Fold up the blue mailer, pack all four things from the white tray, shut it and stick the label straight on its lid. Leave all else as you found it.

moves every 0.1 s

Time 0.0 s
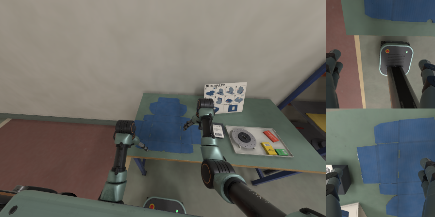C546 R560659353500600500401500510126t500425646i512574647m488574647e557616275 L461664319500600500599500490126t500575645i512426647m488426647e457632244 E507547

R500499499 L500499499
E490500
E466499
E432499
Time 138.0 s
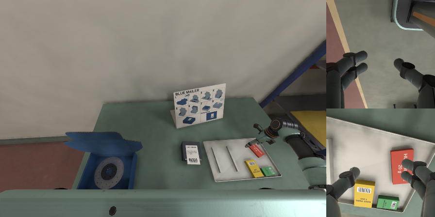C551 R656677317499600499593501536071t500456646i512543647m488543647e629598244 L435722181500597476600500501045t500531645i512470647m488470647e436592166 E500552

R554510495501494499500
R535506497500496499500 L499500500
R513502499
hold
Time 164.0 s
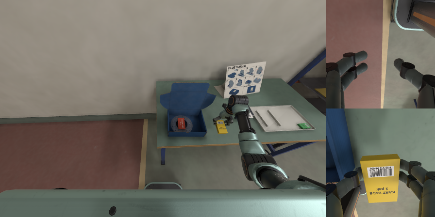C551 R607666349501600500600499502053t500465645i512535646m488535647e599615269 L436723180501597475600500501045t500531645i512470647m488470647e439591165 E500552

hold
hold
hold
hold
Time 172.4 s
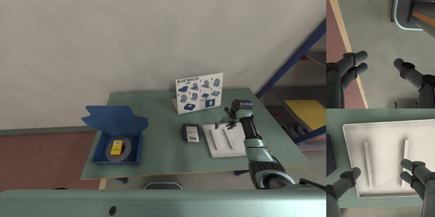C551 R607668343500600500600500508067t500457645i512541647m488541646e599617263 L434722181500597476600501501045t500531645i512470647m488470647e434592165 E500552

B508479499
B505486500
hold
hold
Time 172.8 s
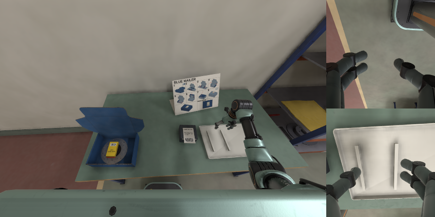C551 R607668343500600500600500508067t500457645i512541647m488541646e600617264 L434722181500597476600501501045t500531645i512470647m488470647e435592166 E500552

hold
hold
hold
hold
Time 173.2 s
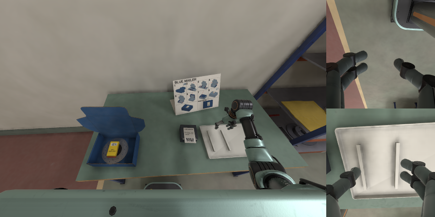C551 R608667343500600500600500508067t500457645i512541647m488541646e602617264 L435722181500597476600500501045t500531645i512470647m488470647e437592166 E500552

R524504489500499500500t500493500i500507500m500507501
R547508477500498500500t500491500i500509500m500509501
R557509471500498500500t500492500m500508500
R557509471500498500500
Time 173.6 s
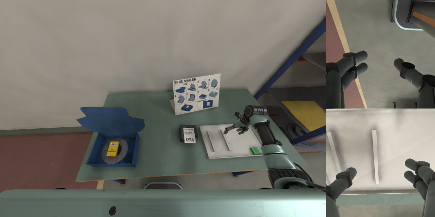C551 R627671334500600500599500510083t500449645i512549647m488549647e613612257 L435722181500597476600500501045t500531645i512470647m488470647e436592166 E500552

R556510472500498500500
R555510473500498500500
R555509473500498500500
R555509473500498500500
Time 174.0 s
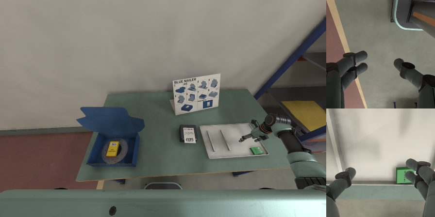C551 R651676322499600500599501513085t500448645i512550647m488550646e625602249 L435722181500597476600500501045t500531645i512470647m488470647e436592166 E500552

R555509473500498500500
R551508475500498499500
R532504485
R510501495
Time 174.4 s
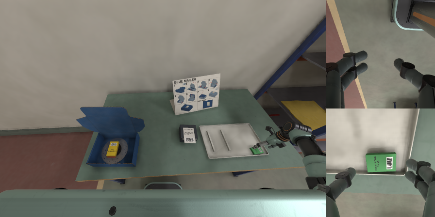C551 R669679314499600500599501515085t500448645i512550647m488551646e629597250 L435722181500597476600501501045t500531645i512470647m488470647e436592167 E500552

hold
hold
L499500500
hold
R499499501
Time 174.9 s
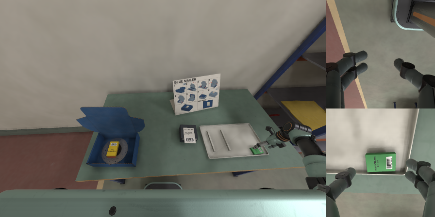C551 R669679314500600500599500515085t500448645i512550647m488551646e629597250 L435722181500597476600500501045t500531645i512470647m488470647e436592166 E500552

R498499501
hold
hold
hold
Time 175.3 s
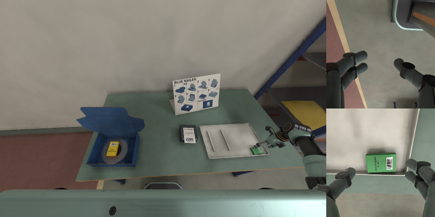C551 R669679314500600500599500515085t500448645i512550647m488551646e629597250 L435722181500597476600500501045t500531645i512470647m488470647e436592166 E500552

R500512498
R500525496
R499526498
R500519500
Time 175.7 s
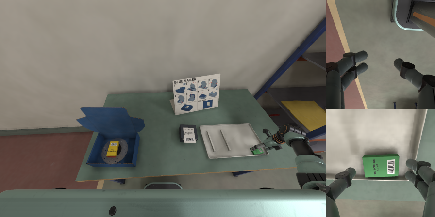C551 R669687314500600500599500515085t500448645i512550647m488551646e625600254 L435722181500597476600500501045t500531645i512470647m488470647e436592167 E500552

R499517500
R499516499
R499509499
R499503499500501500500i500501500
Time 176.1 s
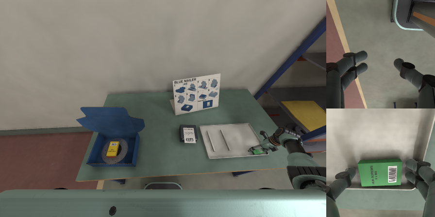C551 R669693314500600500599500515085t500448645i512549646m488550646e623602258 L435722181500597476600500501045t500531645i512470647m488470647e436592166 E500552

hold
Ri500501500
R499502499t500506500i500496500m500495500
R499502499500500501500t500513500i500487500m500487500
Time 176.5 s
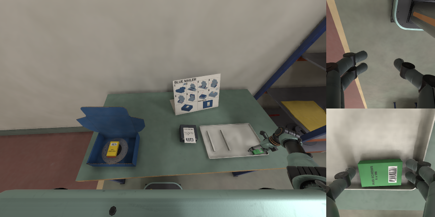C551 R670693314501600500599499515083t500450645i512549646m488550646e623602258 L435723181500597476600500501045t500531645i512470647m488470647e436592167 E500552

hold
Ri500488500m500488500
Rt500506500i500499500m500495500
Rt500496500i500498500m500499500
Rt500502500i500495500m500495500
Rt500507500i500491500m500492500
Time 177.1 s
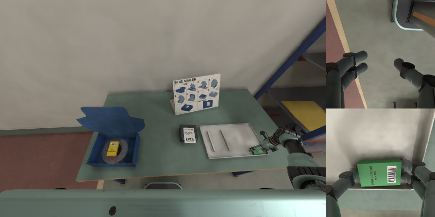C551 R670693314500600500599500515069t500455645i512541646m488541646e623602258 L435722181500597476600500501045t500531645i512470647m488470647e436592167 E500552

R498499500t500510500m500492500
R496481501t500513499i500488499m500489499
R493462503m500489499
R480460509
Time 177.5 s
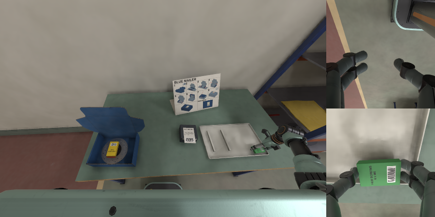C551 R668688314500600500599500515065t500456646i512539647m488539646e626600251 L435722181500597476600500501045t500531645i512470647m488470647e436592166 E500552

R463471517500502501500
R454481522500503501500
R452487525499503500500
R451489526499503500500
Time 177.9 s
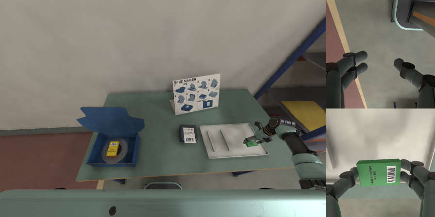C551 R651676323500600500599500511065t500456646i512538647m488538646e626602249 L435722181500597476600500501045t500531645i512470647m488470647e436592167 E500552

R451489526500503500500
R452489524500503501500
R451488525500503501500
R452488525500503500500
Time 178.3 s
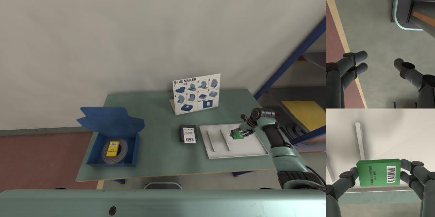C551 R630672333500600500600500507065t500456646i512538647m488538646e616609255 L435722181500597476600500501045t500531645i512470647m488470647e436592166 E500552

R452489525500503500500
R452489524500503500500
R454489523500503500500
R470493515
